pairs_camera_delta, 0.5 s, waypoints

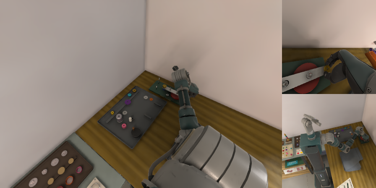R 302 10 829, -1 65 76, 98 -14 13, 19, tips 15 28 124, 24 62 126, 7 63 125, -10 42 56, -22 42 51. Base. Head -46 48. Camera 682, 0 -67 -75

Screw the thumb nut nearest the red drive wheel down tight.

position x=-3 y=-1 z=+0 rotation rx=-0.7 ry=+7.7 rz=+8.5 grip=+4 thumb thumb_x=+0 thumb_y=-3 thumb_z=+0 index index_x=+0 index_y=+3 index_z=+0 middle middle_x=+0 middle_y=+3 middle_z=+0 ring ring_x=+0 ring_y=-1 ring_z=+0 little little_x=+1 little_y=-1 little_z=+1 | base forward=+0 left=+0 turn_left=+0.0
